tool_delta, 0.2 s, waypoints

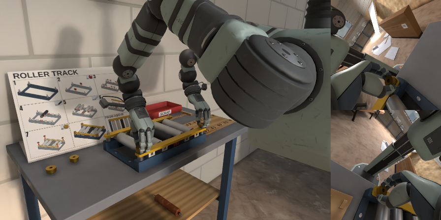R 146 302 812, 1 100 -1, 43 -1 -90, 18, tips 12 24 104, 19 56 105, 4 54 105, -8 36 47. L -65 302 601, 1 100 0, -56 1 83, 20, tips 13 -23 104, 20 -55 105, 5 -55 105, -8 -36 46. Base. Camera 375, 1 29 96, 100 -2 0

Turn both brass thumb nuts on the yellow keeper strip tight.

R501499499500500500485t503511497i499493498m500496499r500499501 L500500499500501499485t501494498i499504499m500503500r500500500 B500500500
